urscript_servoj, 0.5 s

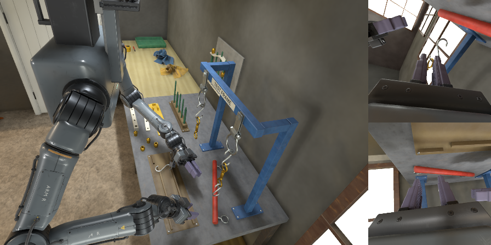R joints -32 41 3 124 -30 -30 42, 391 -279 102, 65 30 -70, -41 91 0, 36. L joints 9 20 -51 93 -14 5 35, 429 -118 130, 45 -89 -10, 83 45 -32, 16. Torso joints 504. Base. Camera 238 -751 941, 13 77 -63, 99 -9 9
servoj([-0.5567, 0.7199, 0.0528, 2.1673, -0.5233, -0.5205, 0.7354]) # right
rq_move(158) # right
servoj([0.1504, 0.3411, -0.8849, 1.6269, -0.2387, 0.0862, 0.6193]) # left
rq_move(211) # left
set_torso([0.504])
set_base([0.000, 0.000, 0.0000])

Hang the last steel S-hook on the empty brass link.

servoj([-0.5566, 0.7199, 0.0526, 2.1675, -0.5231, -0.5215, 0.7353]) # right
servoj([0.2510, 0.5253, -0.9582, 1.7666, -0.4029, -0.0142, 0.5045]) # left
set_base([0.000, 0.000, 0.0001])
